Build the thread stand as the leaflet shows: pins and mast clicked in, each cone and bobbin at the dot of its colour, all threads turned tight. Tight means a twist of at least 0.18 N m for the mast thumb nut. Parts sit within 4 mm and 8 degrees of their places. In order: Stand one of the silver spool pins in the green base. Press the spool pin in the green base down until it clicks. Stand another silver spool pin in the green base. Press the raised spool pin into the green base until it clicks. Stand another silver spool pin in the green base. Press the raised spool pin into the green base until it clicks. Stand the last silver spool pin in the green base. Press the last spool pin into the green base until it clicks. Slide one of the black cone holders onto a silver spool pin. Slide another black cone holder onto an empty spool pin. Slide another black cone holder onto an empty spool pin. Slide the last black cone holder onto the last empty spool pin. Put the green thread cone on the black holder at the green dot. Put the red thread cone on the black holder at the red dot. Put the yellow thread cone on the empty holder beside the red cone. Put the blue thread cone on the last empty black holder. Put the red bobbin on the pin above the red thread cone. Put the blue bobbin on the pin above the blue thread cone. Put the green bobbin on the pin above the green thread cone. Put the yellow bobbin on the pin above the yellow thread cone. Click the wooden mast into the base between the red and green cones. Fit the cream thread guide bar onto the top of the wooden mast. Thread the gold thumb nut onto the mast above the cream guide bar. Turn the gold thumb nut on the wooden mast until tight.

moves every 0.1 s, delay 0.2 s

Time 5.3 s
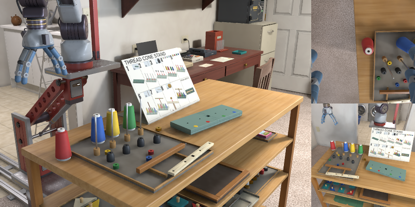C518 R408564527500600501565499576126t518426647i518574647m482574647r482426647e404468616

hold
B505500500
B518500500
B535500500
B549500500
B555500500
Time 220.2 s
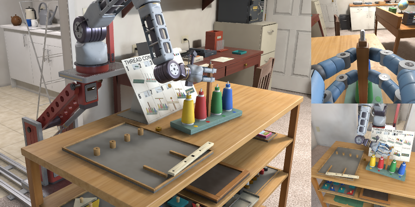C518 R558583604574520564565500424009t519488646i518513646m482512645r482487646e481489601

R500503499
R500500499
R500499499
R500498499
hold
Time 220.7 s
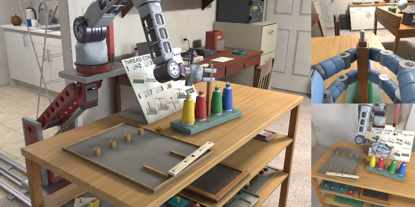C518 R558583604574520564565500424009t519488646i518513646m482512645r482487646e481488601

R500498499
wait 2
R500499499t500532480i500456468m500459470r500542470
R500500499t500526486i500464478m500466479r500535479
Rt500509496i500486495m500487495r500513495
Rt500499500i500500501m500500501r500500501
Ri500501500m500501500r500499500
Rt500500499
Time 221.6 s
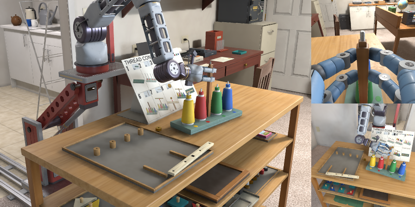C518 R558583604575520564565500424010t518487646i518513647m482513646r482486646e481488601

Rt500500499i500501499m500501499r500500499
Rt500498499i500502499m500502499r500499499
Rt500494500i500508500m500507500r500494500
Rt500490500i500510500m500510501r500489500
R500501500i500509500m500509501r500491500
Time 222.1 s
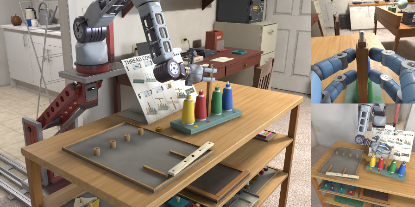C518 R558583603575520564565500424016t518483646i518516646m482515645r482483646e481488601

Rr500495500
Rm500503500r500499500
R499499499m500502500
R496499496
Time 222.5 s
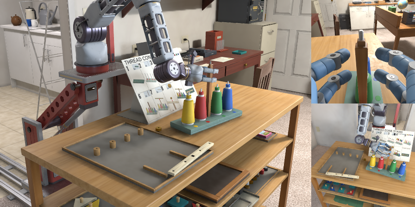C518 R558583603575520564565500424035t518474646i518526646m482525646r482474646e481488601

R490498491
R483498482499500501500
R478499473497499503500
R478501463494498507500
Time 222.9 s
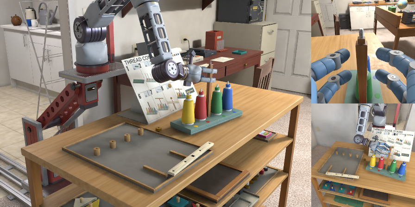C518 R555582601575520564565500424036t518474646i518526646m482526646r482474646e480488600

R481503457490497511500
R485503454487497514500
R488503455486497514500
R490504457486497514500
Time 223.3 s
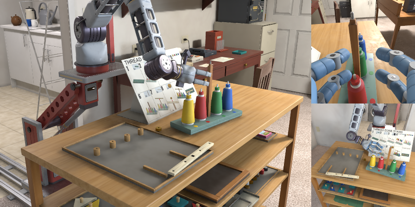C518 R546583586570534563567500426036t518474646i518526646m482526646r482474646e473487596

R492505459486497514500
R493506460486497514500
R493506459486497514500
R493508460486497513500
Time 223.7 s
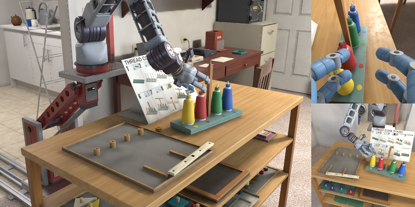C518 R542586569558558557571500429036t518474646i518526646m482526646r482474646e470486594

R493509461486496513500
R494510462485496513500
R495510462485497513500
R495512462485497513500
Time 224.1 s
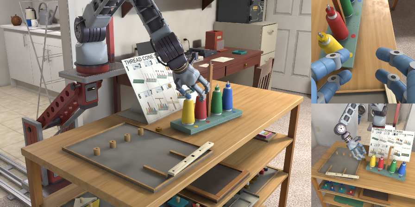C518 R538590553542577547574501433036t518474646i518526646m482526646r482474646e471490592

R495514462485497512500
R495516463484497512500
R495518464484497512500
R496522464484496512500
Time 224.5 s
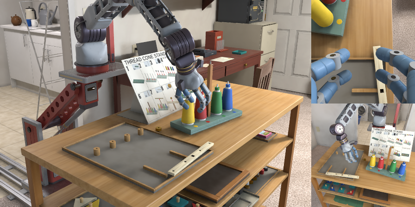C518 R535595537525591532577501436036t518474646i518526646m482526646r482474646e474496590

R496526464484496512500
R496533465484497511500
R497538468485497510500
R498541477489498508500
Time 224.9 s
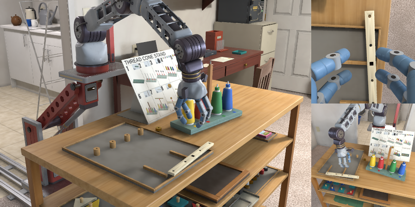C518 R532604521508599512580501440036t518474646i518526646m482526646r482474646e478506588

R499538486493498505500
R499529493
R499519498
R500509500499500500500
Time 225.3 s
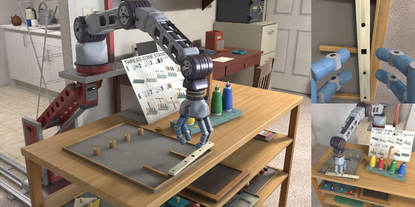C518 R530619512498600500582501442036t518474646i518526646m482526646r482474646e482520586

hold
hold
hold
R500503500
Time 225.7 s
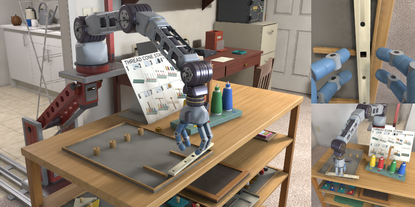C518 R530623512498600499582501442036t518474646i518526646m482526646r482474646e483523585

R500508499
R501514499
R501518499
R500516500
R500512500
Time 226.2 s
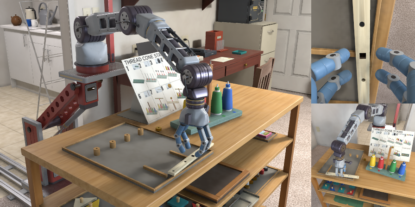C518 R531626512498600499582501442036t518474646i518526646m482526646r482474646e483526585

R500506500
hold
hold
Rt500502500i500497500m500497500r500503500
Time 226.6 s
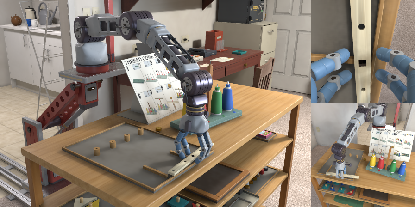C518 R531631512498600499582501442036t518474646i518526646m482526646r482474646e483530584

Rt500504500i500496500m500495500r500505500
Ri500496500
Rt500504500i500496500m500495500r500505500
Rt500504500i500496500m500495500r500504500
Rt500504500i500501500m500495500r500505500
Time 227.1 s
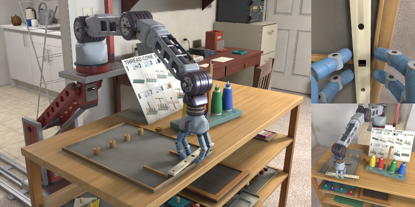C518 R531631512498600499582501442029t518477646i518523646m482522646r482478646e483530584

Rt500504500i500501500m500495500r500505500
Rt500504501m500501500r500499500
Rt500502499i500494498m500493498r500506498
Rt500510496i500481494m500480492r500519493
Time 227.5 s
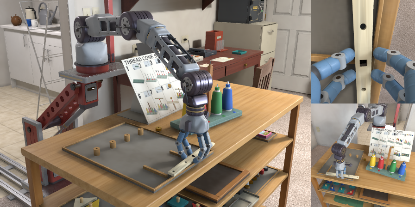C518 R531631512498600499582501442025t518481646i518522647m482519647r482481647e483530585

Rt500517491i500470487m500469485r500530485
Rt500520490i500471486m500467483r500533483
Ri500473487r500532483
hold
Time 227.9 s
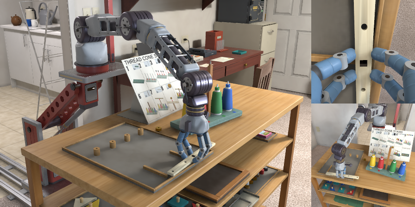C518 R531631512498600499582501442018t518484646i518518645m482517646r482483646e483530584

hold
R500493500
R500484500
R501468503500501500500
R502456507
R504447514500501500500
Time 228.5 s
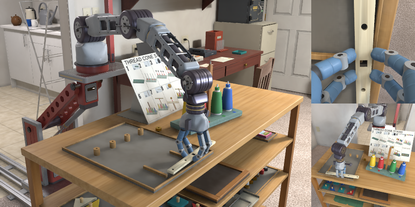C518 R531628512498600498582501442018t518484645i518518645m482517646r482483646e483528585

R506446521501502500500
R508448529501503500500
R509451533501503500500
R510455538500503500500
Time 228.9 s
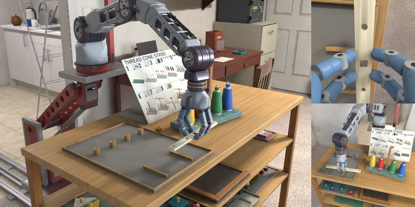C518 R532609517498600499581501441018t518484645i518518645m482517646r482483646e483510589

R512458541500504500500
R513460544501504500500
R513463545501504500500
R513466547501504500500
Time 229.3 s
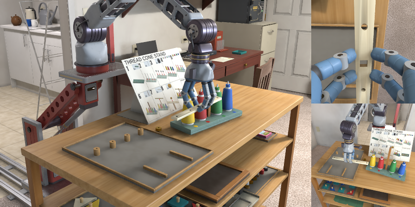C518 R537590531499600498578500437018t518484645i518518645m482517646r482483646e483490600

R513468549501505500500
R514470550501505500500
R515472551501504500500
R515475552501504500500
